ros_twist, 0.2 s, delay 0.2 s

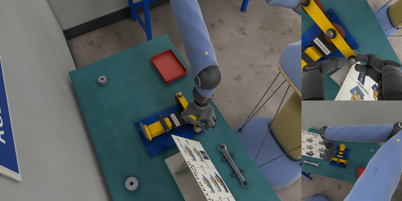R 617 -66 119, 0 1 -100, -80 60 0, 18, tips 0 -21 158, 15 19 160, -15 19 160. Base. Camera 909 352 1182, -11 -50 -86, -93 35 -8

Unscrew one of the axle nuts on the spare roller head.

twist: {linear: {x: -0.003, y: 0.006, z: -0.001}, angular: {x: 0.01, y: 0.00, z: -1.87}}
gripper: {position: 0.018}
thumb: {thumb_x: 0.000, thumb_y: 0.000, thumb_z: 0.000}
index: {index_x: 0.000, index_y: 0.000, index_z: 0.000}
middle: {middle_x: 0.000, middle_y: 0.000, middle_z: 0.000}
cmd_vel: {linear: {x: 0.000, y: 0.000}, angular: {z: 0.00}}
